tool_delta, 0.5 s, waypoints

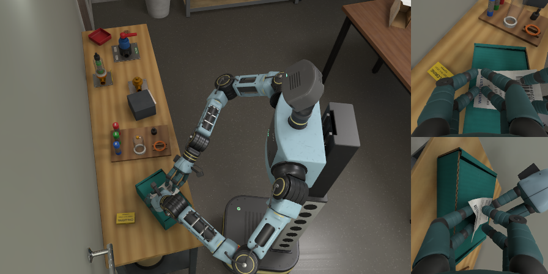R -76 1360 702, -49 61 -62, -38 -79 -48, 12, tips 18 -17 130, 19 12 129, -19 11 129, -19 -16 129. L -148 1367 650, -46 74 49, 73 -1 69, 3, tips 19 10 131, 19 -10 131, -19 -7 130, -19 10 132. Base. Camera 1470, 4 82 57, 100 -5 0

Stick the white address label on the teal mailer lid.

R502493486501492506495t500504499i500499501m500499501r500503500 L496499504500500500499i500500500m500495502r500498499 B500500500
